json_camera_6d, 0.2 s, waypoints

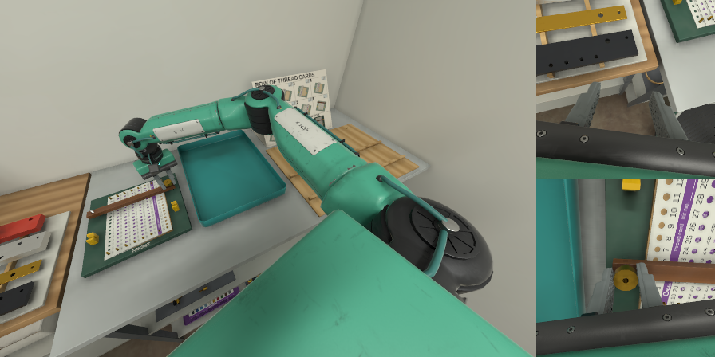R -369 17 659, 0 69 72, -73 49 -48, 27. L -597 308 274, -5 10 99, 100 -6 6, 60. Base. Head -39 46. Camera 1345, 0 -69 -72
{"right": {"position": [-0.369, 0.017, 0.659], "rotation": [0.687, 0.526, -0.501, -0.726, 0.495, -0.477], "gripper": 0.027}, "left": {"position": [-0.597, 0.308, 0.274], "rotation": [-0.062, -0.993, 0.096, 0.997, -0.057, 0.056], "gripper": 0.060}, "base": [0.000, 0.000, 0.000], "head": [-0.686, 0.809]}

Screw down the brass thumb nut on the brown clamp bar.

{"right": {"position": [-0.369, 0.017, 0.659], "rotation": [0.261, 0.698, -0.667, -0.965, 0.186, -0.183], "gripper": 0.015}, "left": {"position": [-0.596, 0.308, 0.274], "rotation": [-0.062, -0.993, 0.096, 0.997, -0.057, 0.056], "gripper": 0.060}, "base": [0.000, 0.001, 0.001], "head": [-0.686, 0.809]}
